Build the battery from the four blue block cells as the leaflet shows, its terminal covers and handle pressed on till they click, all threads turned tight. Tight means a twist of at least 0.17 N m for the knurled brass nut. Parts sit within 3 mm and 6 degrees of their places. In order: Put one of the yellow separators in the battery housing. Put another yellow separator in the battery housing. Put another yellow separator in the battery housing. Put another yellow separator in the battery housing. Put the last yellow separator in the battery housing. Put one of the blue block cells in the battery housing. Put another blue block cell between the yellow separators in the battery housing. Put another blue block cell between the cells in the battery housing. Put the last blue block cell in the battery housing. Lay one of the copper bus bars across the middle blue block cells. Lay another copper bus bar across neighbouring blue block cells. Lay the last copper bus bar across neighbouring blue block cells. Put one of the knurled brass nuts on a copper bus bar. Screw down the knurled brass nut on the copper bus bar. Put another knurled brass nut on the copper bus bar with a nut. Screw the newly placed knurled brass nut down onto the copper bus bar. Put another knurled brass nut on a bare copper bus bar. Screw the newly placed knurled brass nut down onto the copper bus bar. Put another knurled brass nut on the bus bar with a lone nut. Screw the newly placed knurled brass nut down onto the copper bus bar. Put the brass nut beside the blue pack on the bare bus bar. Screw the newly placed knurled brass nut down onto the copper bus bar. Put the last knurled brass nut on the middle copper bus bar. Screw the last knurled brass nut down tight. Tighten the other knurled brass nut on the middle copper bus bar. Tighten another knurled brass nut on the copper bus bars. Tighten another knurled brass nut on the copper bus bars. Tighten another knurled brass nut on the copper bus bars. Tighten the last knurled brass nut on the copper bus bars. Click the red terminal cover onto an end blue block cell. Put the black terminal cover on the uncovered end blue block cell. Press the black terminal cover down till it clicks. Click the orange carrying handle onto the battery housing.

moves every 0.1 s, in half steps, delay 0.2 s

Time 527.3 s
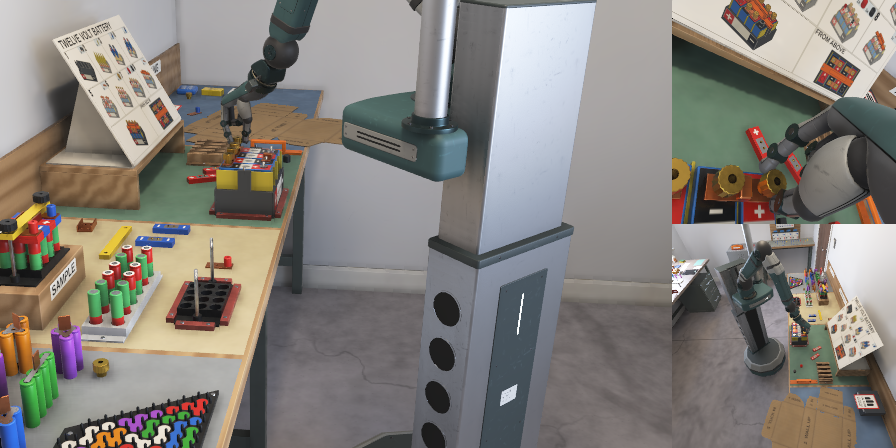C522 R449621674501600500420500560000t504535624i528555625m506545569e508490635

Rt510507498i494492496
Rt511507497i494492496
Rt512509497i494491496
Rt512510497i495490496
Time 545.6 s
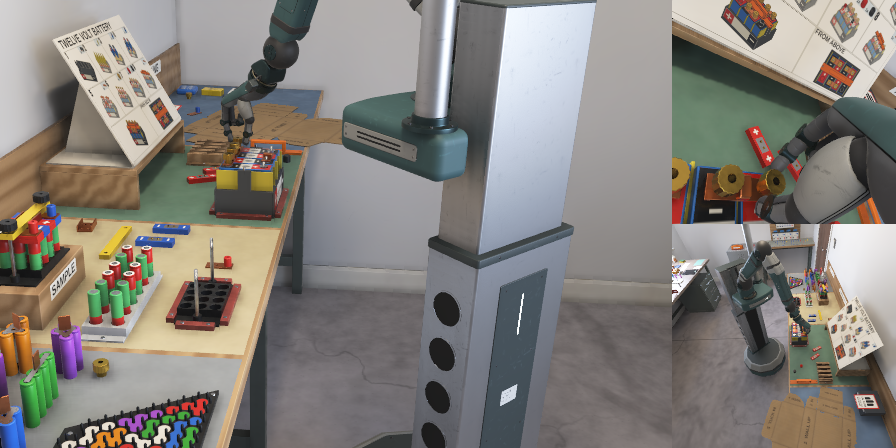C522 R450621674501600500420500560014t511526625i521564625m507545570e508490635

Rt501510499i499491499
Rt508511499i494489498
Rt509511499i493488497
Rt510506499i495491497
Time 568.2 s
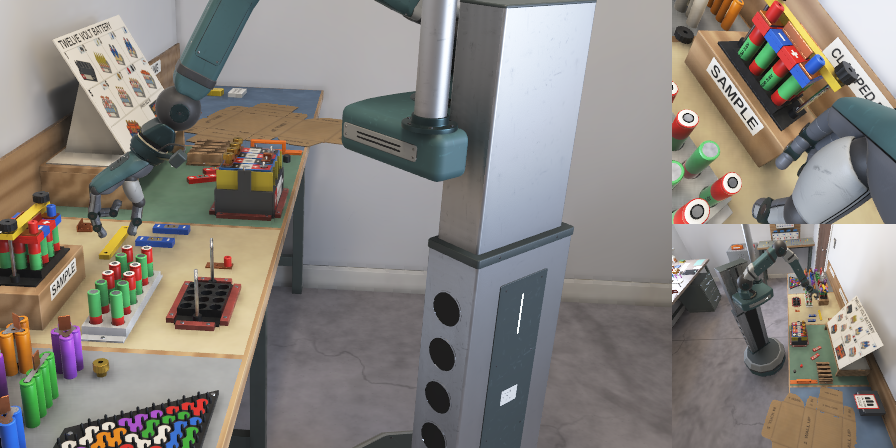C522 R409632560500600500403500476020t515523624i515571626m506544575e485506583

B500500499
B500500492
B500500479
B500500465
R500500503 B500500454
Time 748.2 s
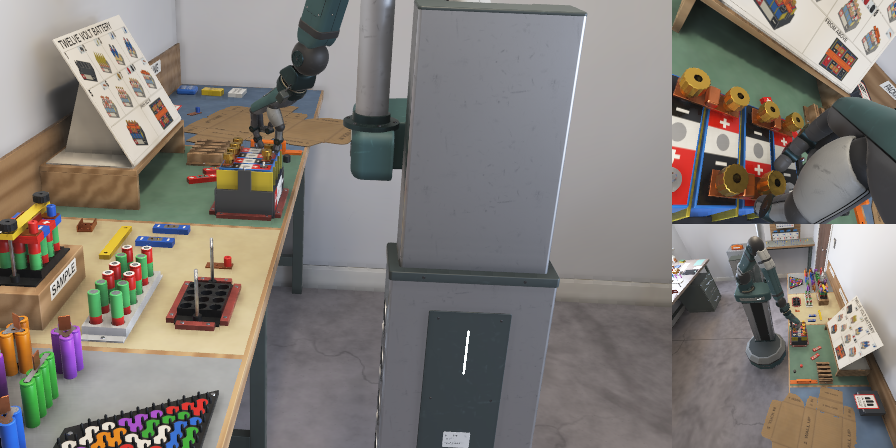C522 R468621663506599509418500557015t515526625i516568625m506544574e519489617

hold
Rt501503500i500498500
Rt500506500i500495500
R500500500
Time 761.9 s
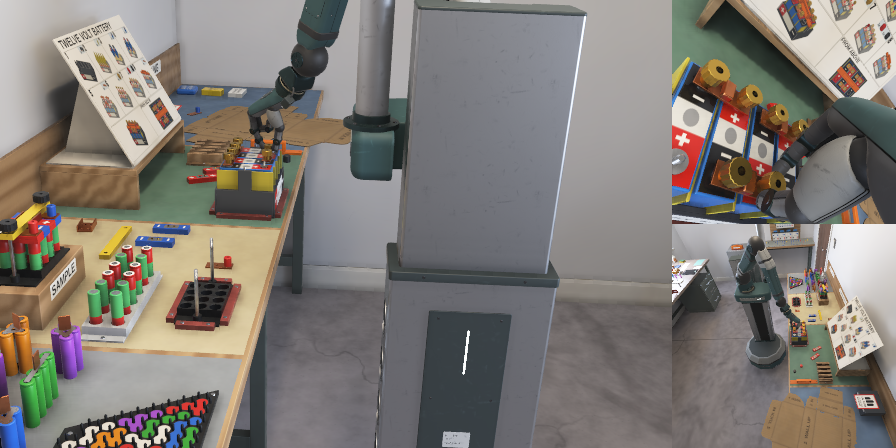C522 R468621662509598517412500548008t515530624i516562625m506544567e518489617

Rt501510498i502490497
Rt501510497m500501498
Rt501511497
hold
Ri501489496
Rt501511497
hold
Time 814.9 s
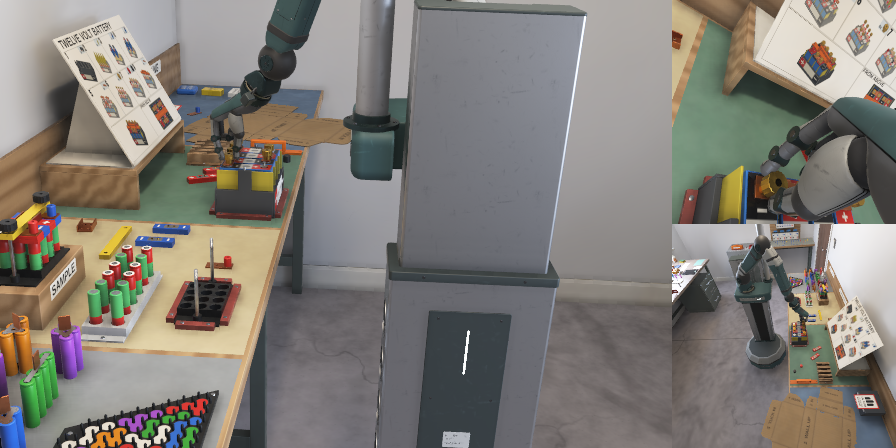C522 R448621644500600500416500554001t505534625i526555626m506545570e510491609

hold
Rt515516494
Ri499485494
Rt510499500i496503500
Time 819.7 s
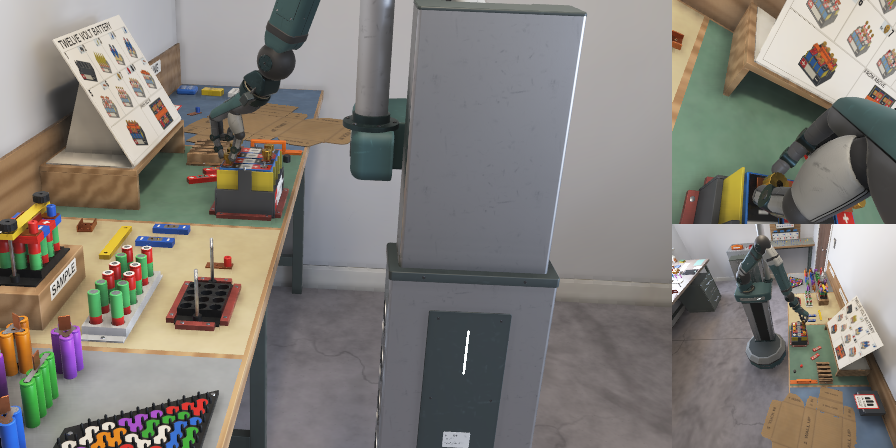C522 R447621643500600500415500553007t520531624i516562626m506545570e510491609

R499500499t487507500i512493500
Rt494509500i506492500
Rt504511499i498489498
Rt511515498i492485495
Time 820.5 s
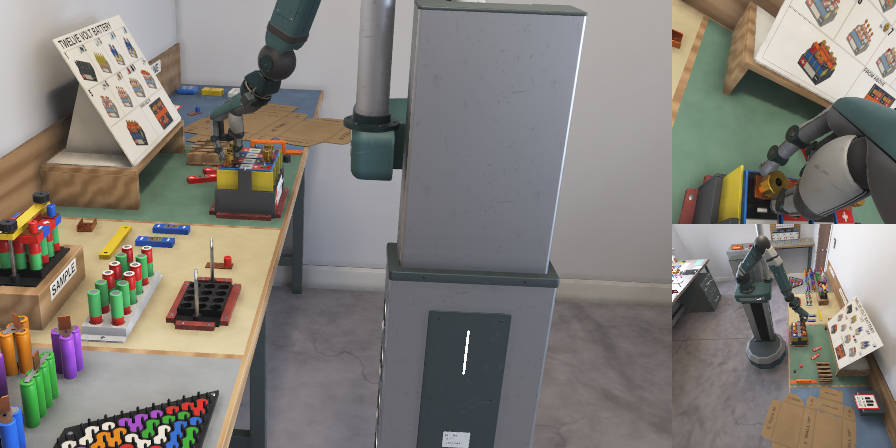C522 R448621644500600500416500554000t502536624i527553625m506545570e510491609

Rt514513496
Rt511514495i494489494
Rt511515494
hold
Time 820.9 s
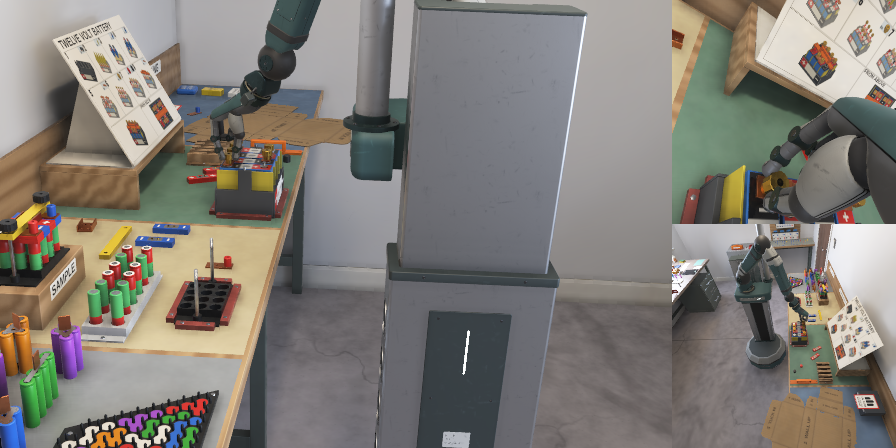C522 R448621643500600500415500553002t509533625i524555625m506545570e510491609

Rt510517494i498487495
Rt503513495
Rt496493501i496507501
Rt494486502i497511501
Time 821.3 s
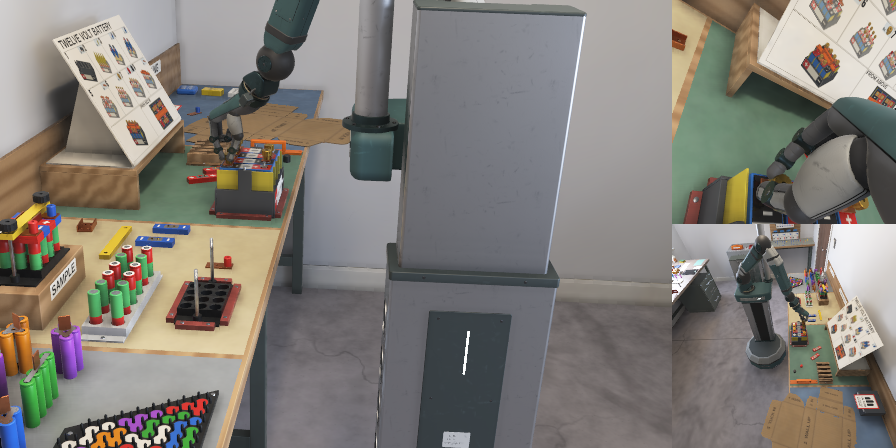C522 R447621642500600500415500553000t519536623i519556625m506545570e510491609

Rt492486502i499510501
Rt488494501i505504501
Rt487501500i511498500
R499500499t487506500i513494500
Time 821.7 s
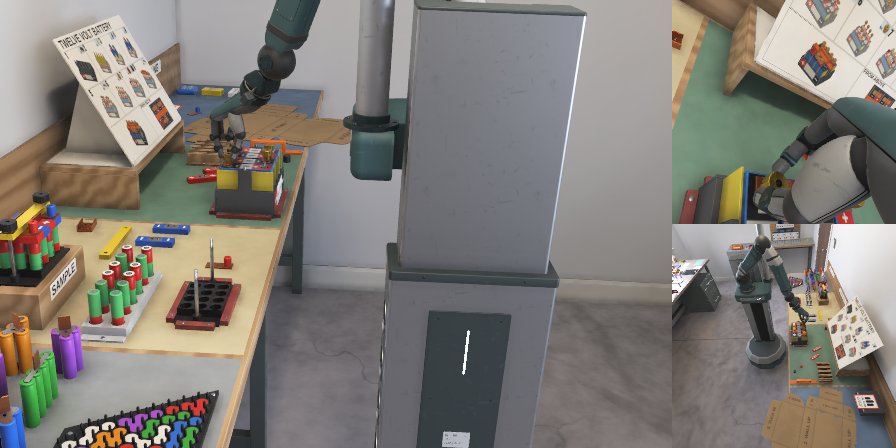C522 R448621644500600500416500554011t517529624i516564626m506545570e510491609

R499500499t491508500i508492500
Rt500510500i501490499
Rt509513499i494486496
Rt513515497i492484494
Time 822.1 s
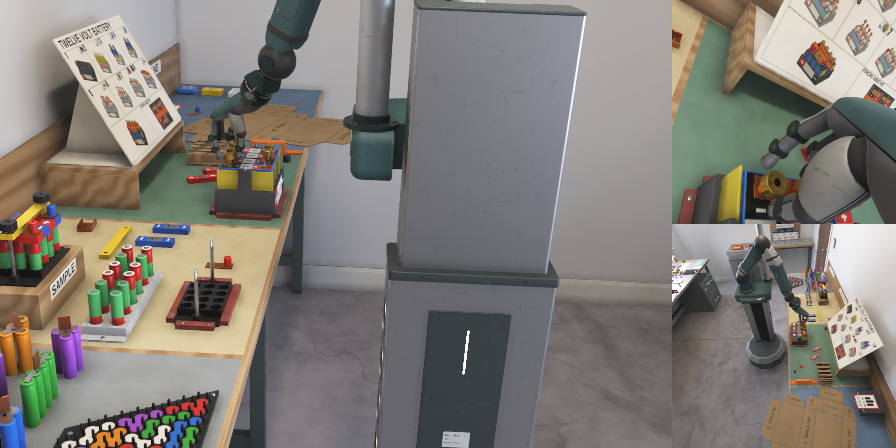C522 R448621644500600500416500554006t502532624i530560626m506545570e510491609

R500500500t515510498i494490496
hold
R499500501t514510499i495491496
R500500503t511511498
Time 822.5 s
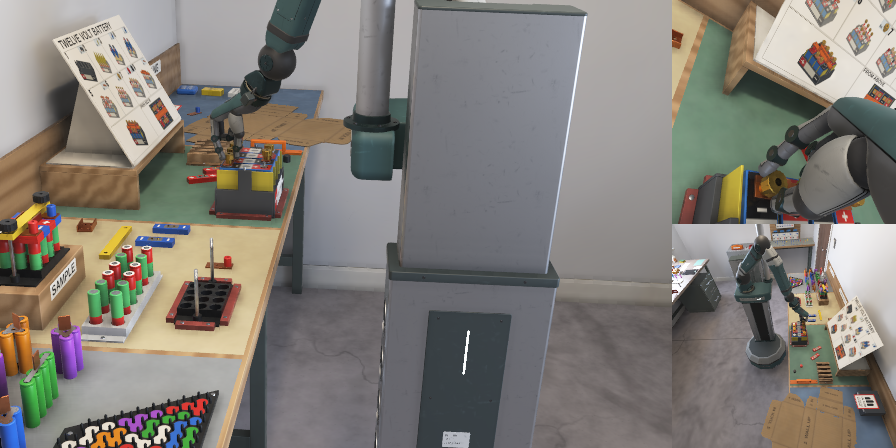C522 R448621644500600500416500554000t503536624i527553625m506545570e510491609

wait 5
Rt505515497i496490496
Rt499507498i500497498
Rt493501499i503504501
Rt493499499i503506501
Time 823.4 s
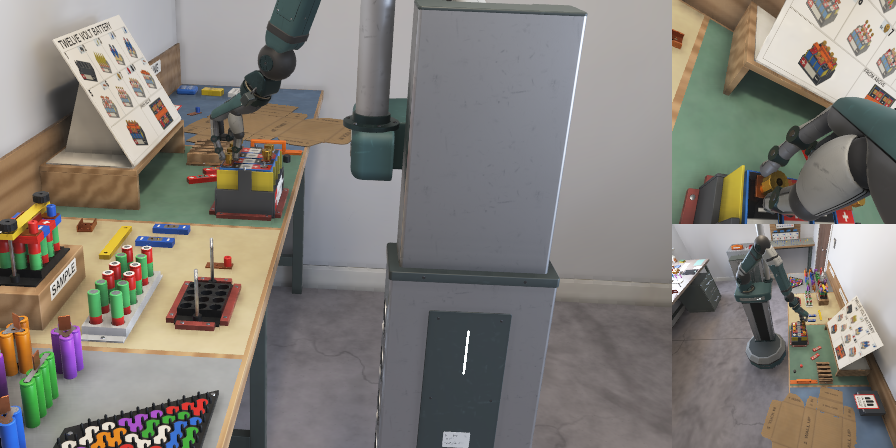C522 R448621643500600500415500553001t509533625i526554625m506545570e510491609

Rt498496499i499507501
Rt506494499i494507500
Rt511494500i490506500
Rt501500500i499500500
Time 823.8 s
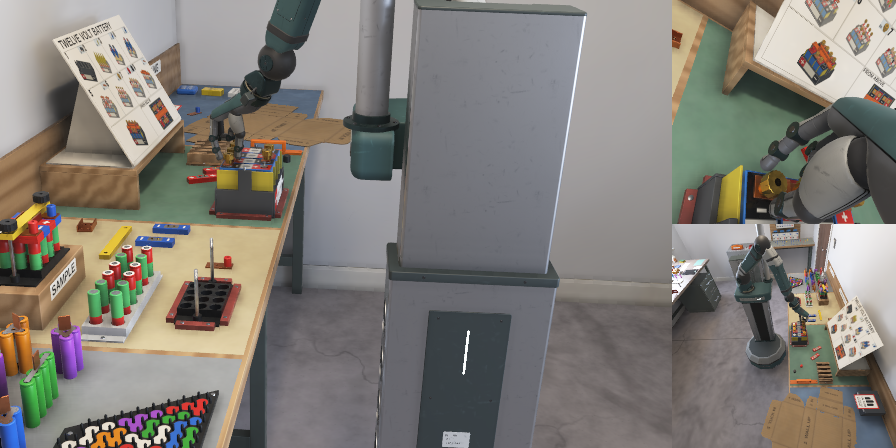C522 R448621644500600500416500554006t503531624i527560626m506545570e510491609

Rt500501500i499501500m500500501
Rt505500500i496503499m500499504
Rt507498500i492503499m500499504
Rt505507500i494497500m500499503
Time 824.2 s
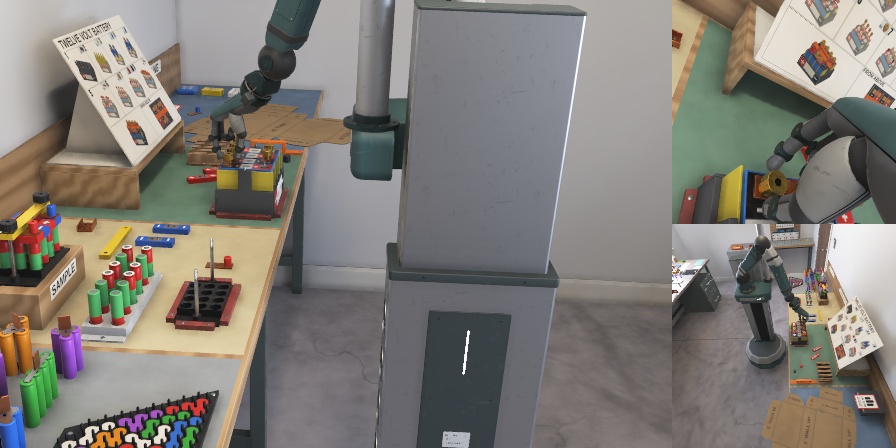C522 R448621644500600500416500554010t508529624i522564626m506545570e510491609

Rt502506500i497497500
Rt501503500i500495500
Rt501503499i500497499
Rt501509498i501491498m500500499
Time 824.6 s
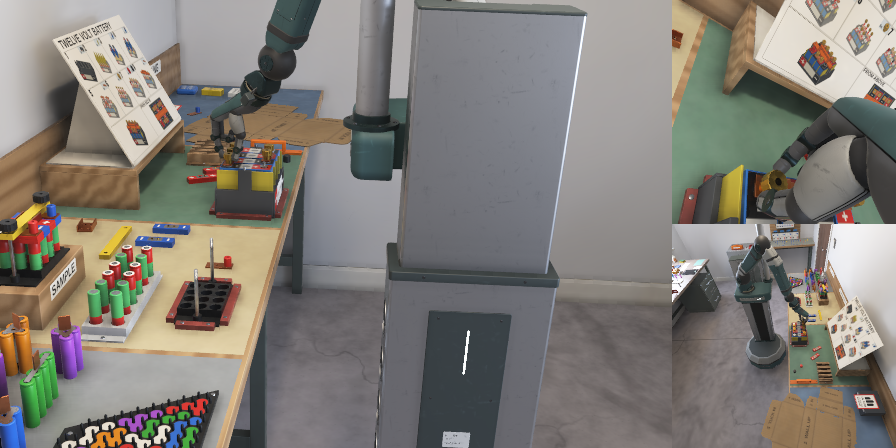C522 R448621644500600500416500554008t514530625i515564626m506543574e510491609

Rt502515496i502486496m500500497
Rt502518494i502484494
Rm500500497
Rt503518495i503484495m500500497
Rm500500497
Rm500500497
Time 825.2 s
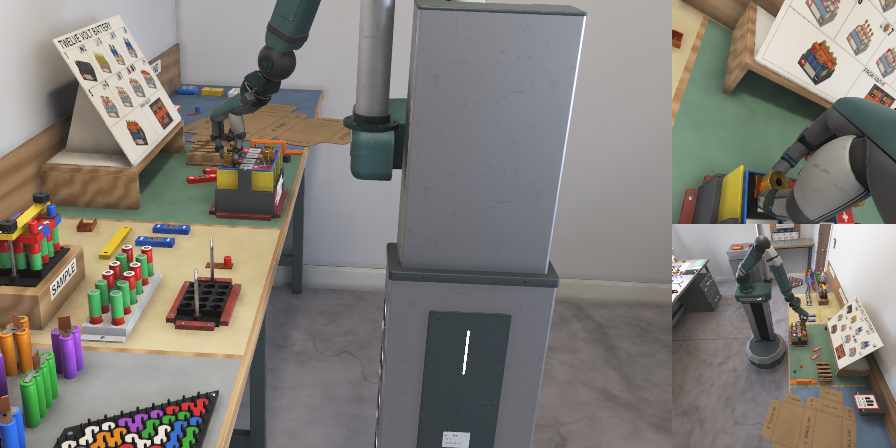C522 R448621644500600500416500553006t514531624i515562625m506544570e510491609

hold
Rm500500497
hold
Rm500500497
hold
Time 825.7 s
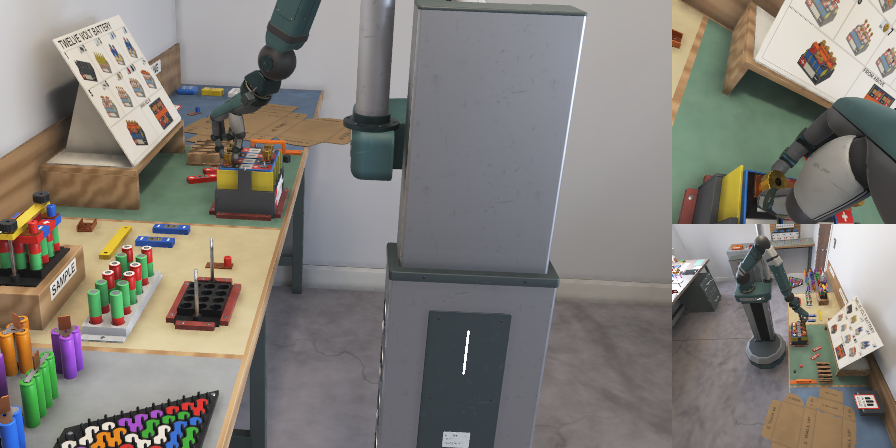C522 R448621644500600500416500554006t514531625i516562626m507544567e510491609

hold
Rm500501499
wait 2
Rt502514496i502487496m500500501
Rt500500499i500500499m500499502
Rt499495500i500505500m500499503
Rt496497500i504504500m500500503
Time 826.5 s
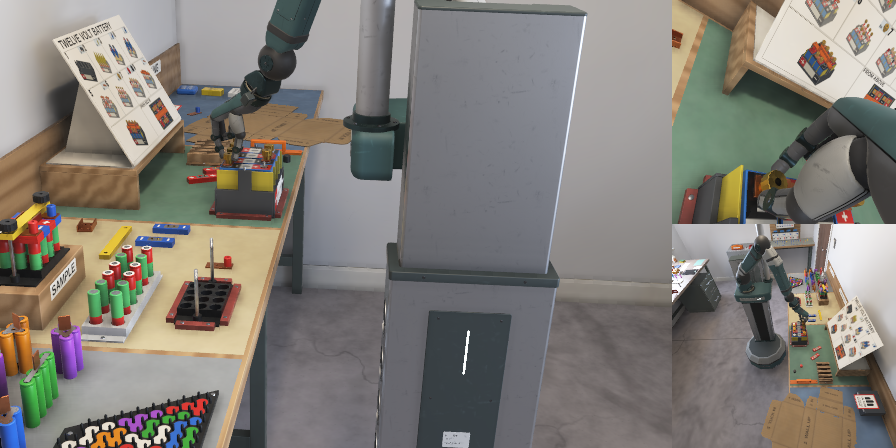C522 R448621644500600500416500554007t514531625i517562626m507544564e510491609

Rt491501500i509500500
Rt487505500i512495500m500500502
Rt489507500i510493500m500500502
Rt497509500i504492500
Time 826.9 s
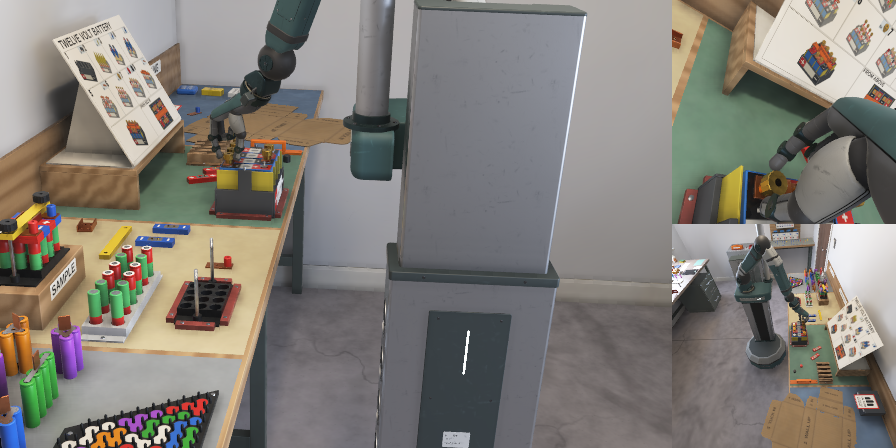C522 R448621644500600500416500554011t507529625i523565626m507544567e510491609

Rt507512499i496488497
Rt513515498i492485495m500500501
Rt515510499
Ri494490496m500500501
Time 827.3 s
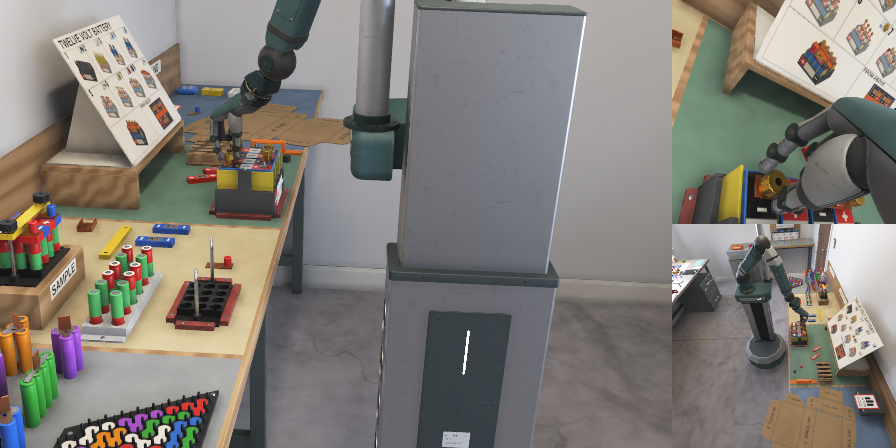C522 R448621644500600500416500554000t502537625i528555625m507544569e510491609

Rt515509498
Rt515511497i495490495
Rt516512496i495489495
Rt516514496i495489495
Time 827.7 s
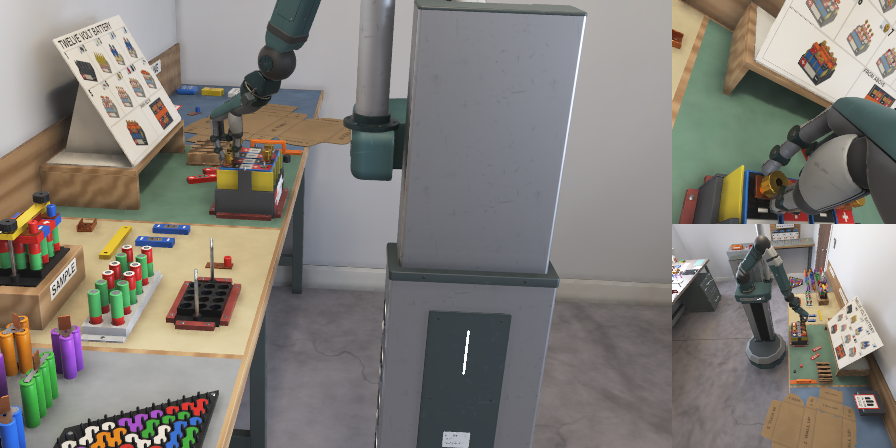C522 R448621643500600500415500553000t503535625i525555625m507544570e510491609

Rt511516495i495489495
Rt511517494m500500501
hold
Rt504499500i496505501
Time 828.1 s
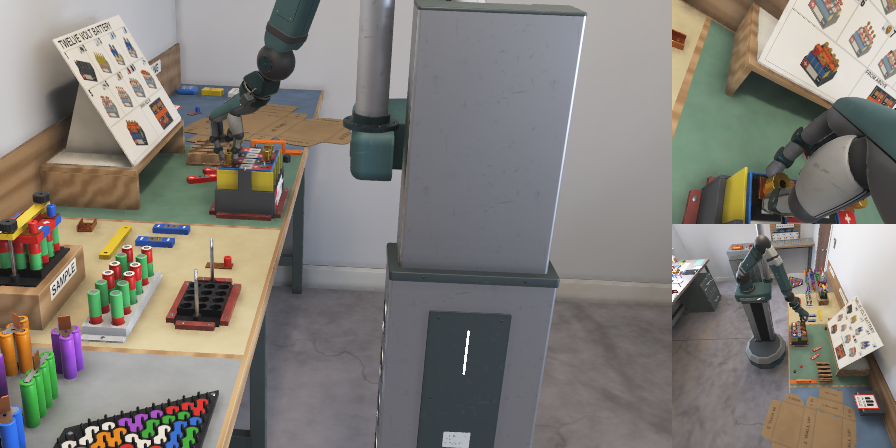C522 R447621643500600500415500553003t509532625i520557625m507544570e510491609

R506498511t497493500i496508501
Rt496491501i497510501
Rt495495500i501505500
Rt491499500i508501500
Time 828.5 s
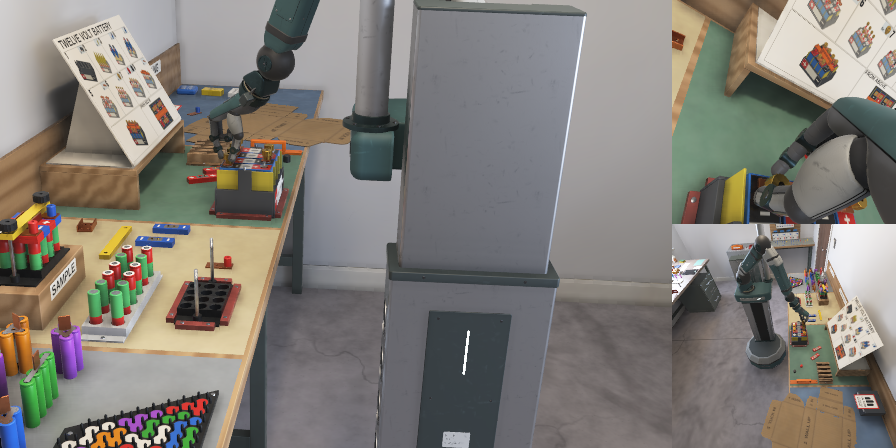C522 R447621643500600500415500553008t517530625i515563626m507544571e510491609

Rt487504500i512497500
R501498499t486507500i512493500
Rt492508500i507492500
R499500499t502511499i499490498
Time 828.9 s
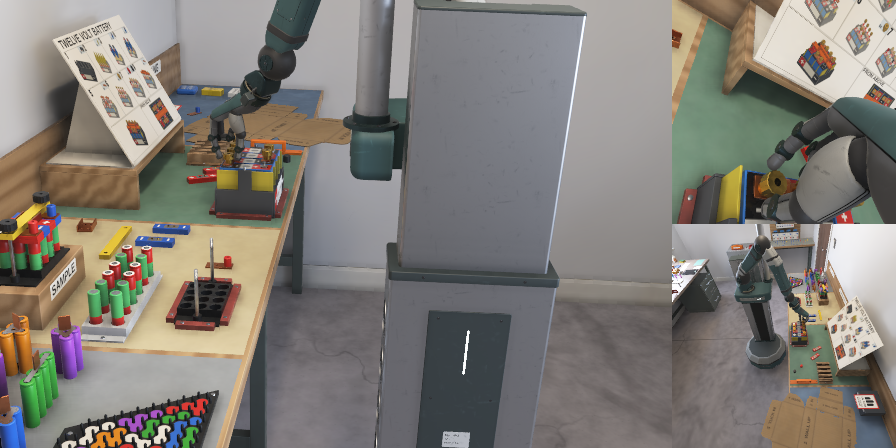C522 R448621644500600500416500554010t505529625i525564626m507544571e510491609

Rt511515498i493486496
Rt514515498i492485495
R500500503t515510499i495491497
hold
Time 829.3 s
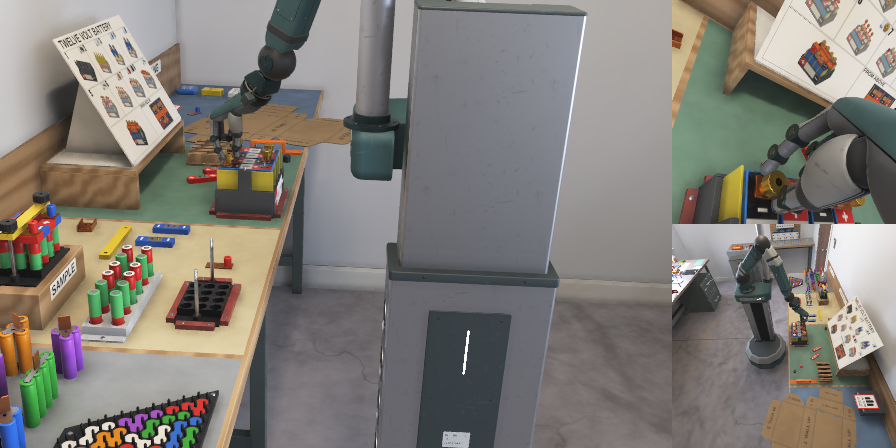C522 R448621644500600500416500554000t502537625i527554625m507544571e510491609

Rt515511497i495491495
Rt515512497i495490495
Rt516513496
Rt514516495i496489495
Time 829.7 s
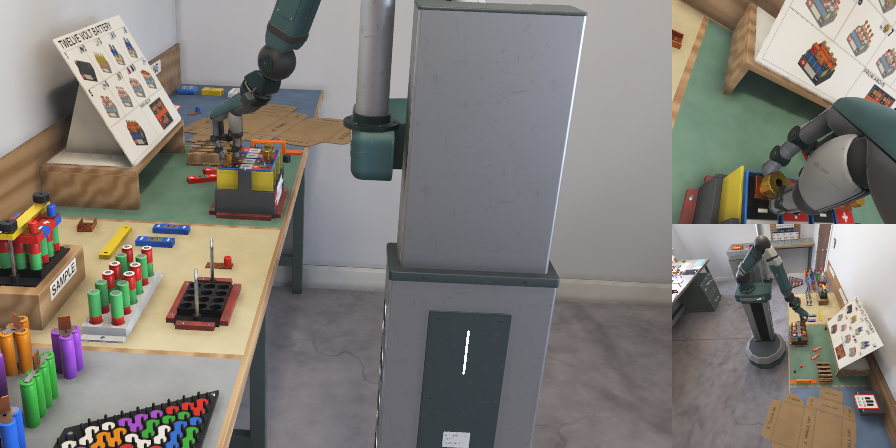C522 R448621643500600500415500553000t503535625i525555626m507544571e510491609

Rt512517494i496489495
Ri496488495
hold
Rt498495500i496507501
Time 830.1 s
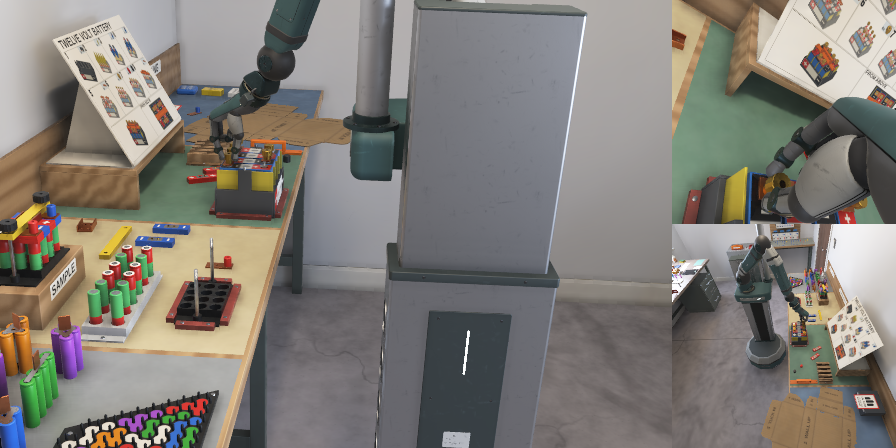C522 R447621642500600500415500553003t513533625i520556625m507544571e510491609

Rt494488501i497511501
Rt493486502i499512501
Rt488492501i505505500
Rt486501500i510499500
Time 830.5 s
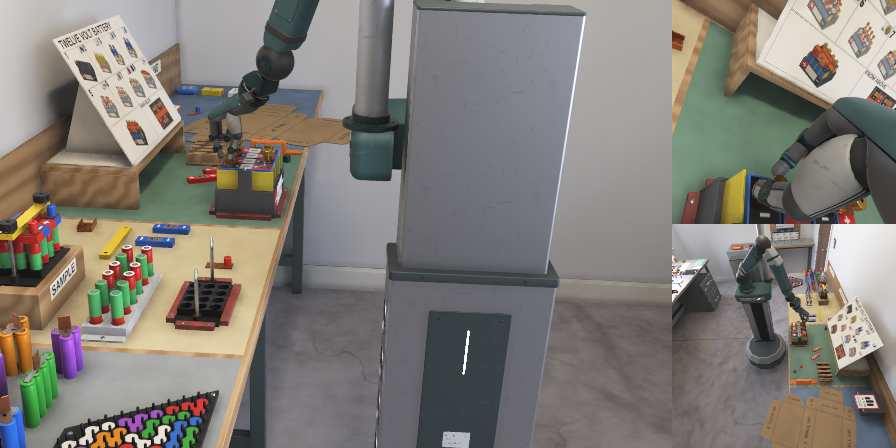C522 R447621643500600500415500553007t520531624i515563625m507544571e510491609

Rt485506500i513494500
R500498497t490508500i510492500
Rt498510500i502491500
Rt508513499i495488497
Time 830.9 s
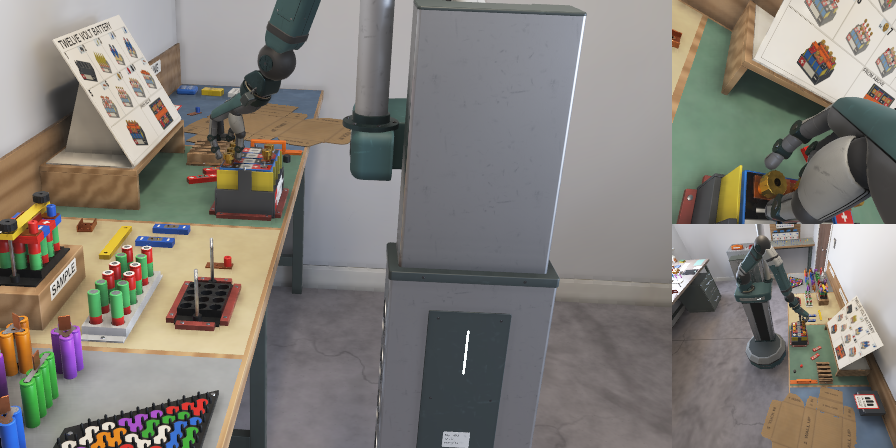C522 R448621644500600500416500554008t502530625i528562626m507544571e510491609

R500500500t513515498i492485495
Rt516510499i495490496
R499500501
R500500503t514510498i495491496
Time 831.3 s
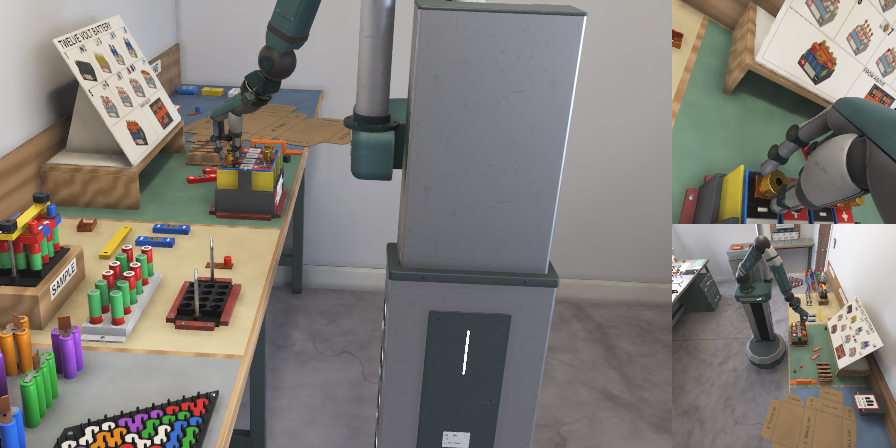C522 R448621643500600500416500554000t502536625i527554625m507544571e510491609

Rt514512497i494490495
Rt514513496
Rt511515495i495489495
Rt511516494i496489495
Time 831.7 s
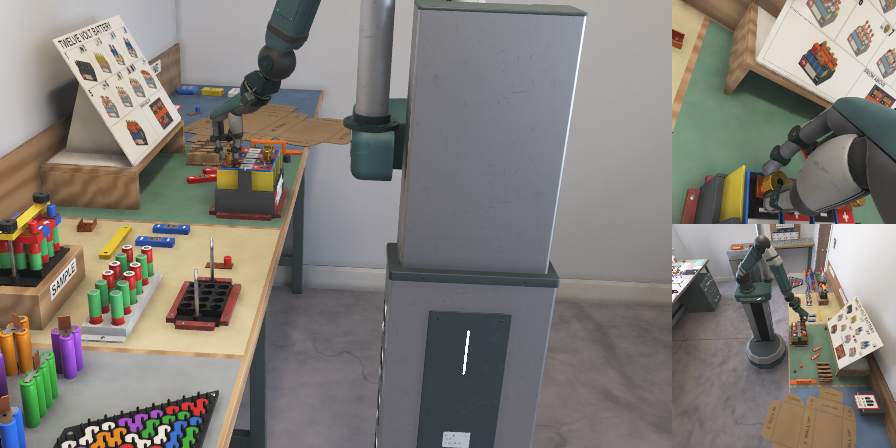C522 R448621643500600500415500553002t509533626i524556625m507544571e510491609

Ri496489495
hold
Rt500498500i496506501
Rt496492500i498509501
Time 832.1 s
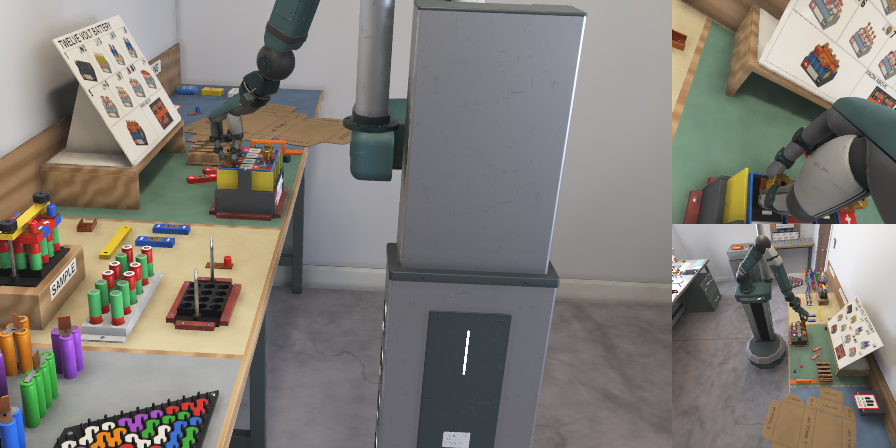C522 R447621642500600500415500553000t517535625i519556625m507544571e510491609

Rt496492500i499510501
Rt494496500i503504500
Rt490500500i508500500
Rt487505500i511496500
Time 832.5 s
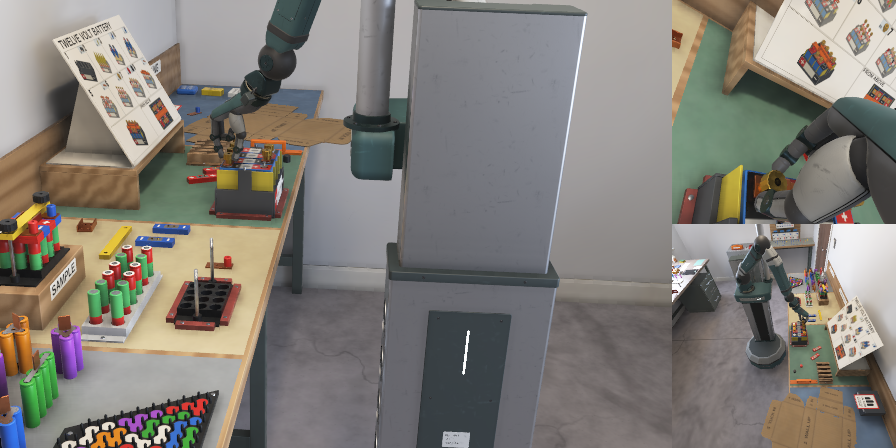C522 R448621644500600500416500554012t515528625i517565626m507544571e510491609

R500500500t488507500i510493500
Rt495508500i505492500
Rt505511499i498489498
Rt512515498i492485495
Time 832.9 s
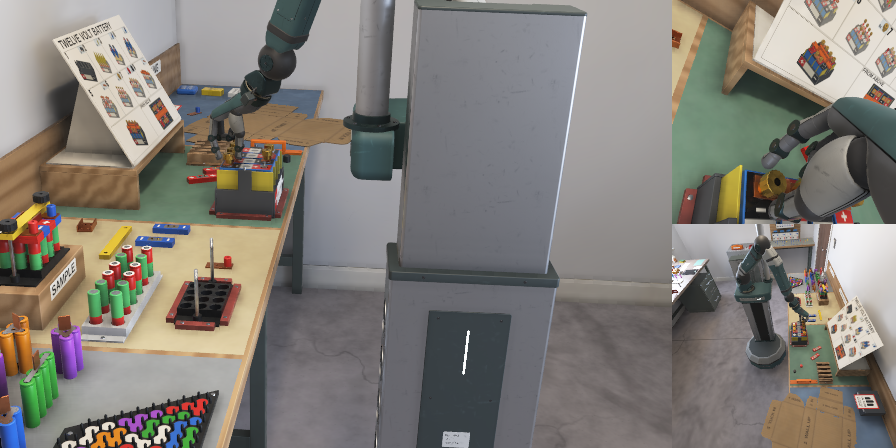C522 R448621644500600500416500554005t500532625i530560626m507544571e510491609

Rt513515498i492486495
R500498500t515509499i495491496
Ri496491496
hold
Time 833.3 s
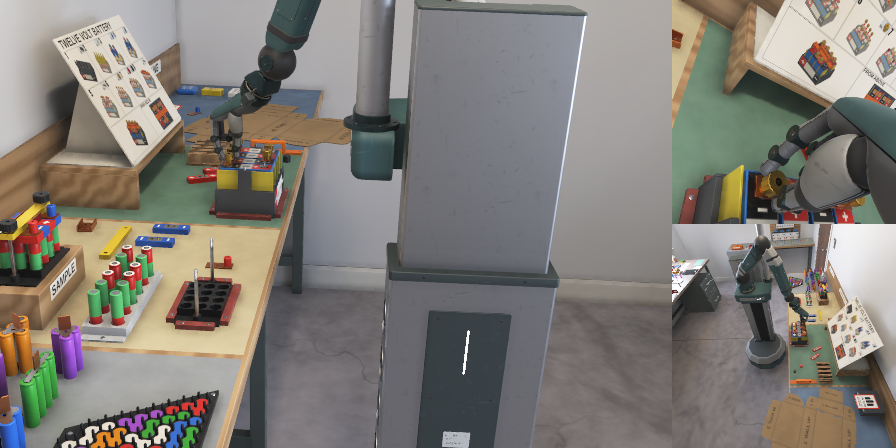C522 R448621644500600500416500554000t502537625i526554625m507544571e510491609

hold
Rt514511498i495490496
Rt515511498
hold
Rt515512498i496490496
hold
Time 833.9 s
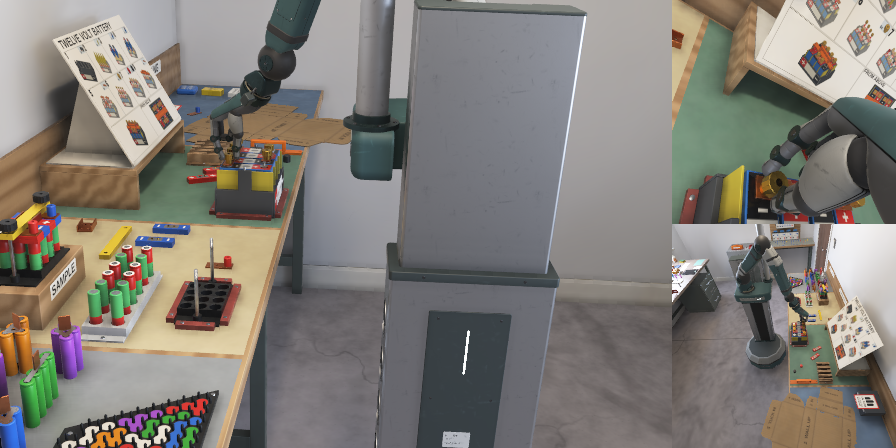C522 R448621643500600500415500553000t503536625i525555625m507544571e510491609

Rt498499499i502505500
Rt495497499i504507500
Ri504506500
Rt496500499i504502500
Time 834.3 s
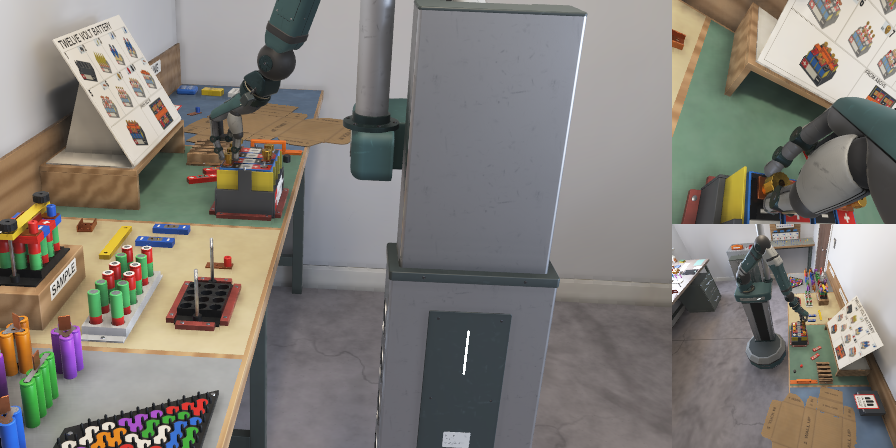C522 R448621643500600500415500553003t507533626i523557625m507544571e510491609

Rt496503500i504498500
Rt496504500i504496500
Rt498505500i502496500
Rt504508500i498493499
